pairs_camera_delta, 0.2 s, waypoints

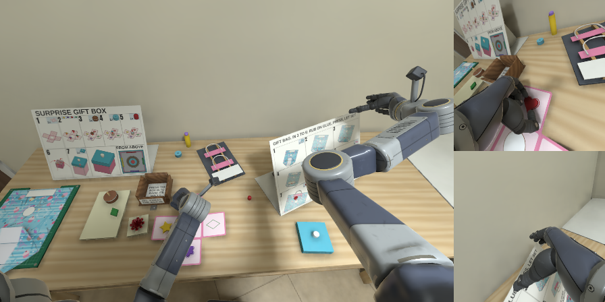R 459 -157 669, -50 -8 86, 79 -45 42, 96, tips 15 -12 123, 21 106 124, 4 106 125, -13 107 122, -28 104 102. L -136 206 767, 13 55 82, 76 48 -45, 19, tips 17 -23 106, 17 -70 106, 6 -43 72, -10 -41 63, -22 -39 57. Base. Camera 1471, 0 -69 -73

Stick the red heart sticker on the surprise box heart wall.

R: position x=+0 y=+0 z=+0 rotation rx=-0.2 ry=-0.1 rz=+0.1 thumb thumb_x=+0 thumb_y=+0 thumb_z=+0 index index_x=+0 index_y=+0 index_z=+0 | L: position x=+16 y=+16 z=-6 grip=+5 thumb thumb_x=+0 thumb_y=+3 thumb_z=+0 index index_x=-1 index_y=-4 index_z=+1 middle middle_x=+0 middle_y=+0 middle_z=+2 ring ring_x=+0 ring_y=+0 ring_z=+3 little little_x=+0 little_y=+0 little_z=+2 | base forward=+1 left=+0 turn_left=+0.0
